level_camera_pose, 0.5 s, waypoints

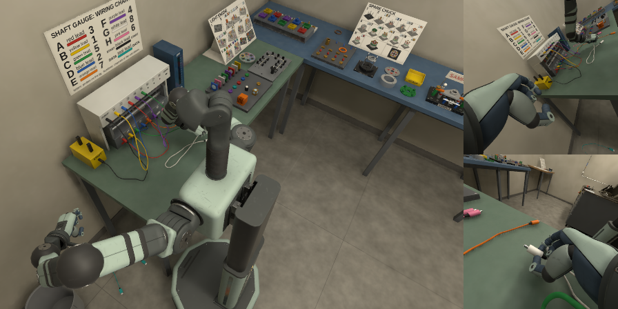R -56 1215 1097, 27 85 46, 87 0 -50, 3, tips 14 27 90, 16 48 91, 6 37 56, -8 34 51. L -426 1004 456, 16 91 38, 26 34 -91, 14, tips 14 -21 90, 14 -58 91, 6 -37 62, -8 -34 55. Base. Camera 2106, 7 79 62, 100 -8 0
R486804524527585546587500450003t500500500i500500500m500500500r500500500 L393751364516591538526534409014t500500500i500500500m500500500r500500500 B500500500

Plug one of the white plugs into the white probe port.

R486803526523584549589501455000t502514493i502487492m500501496r500501497 L393751364516591538526534409013i500499500m500501500
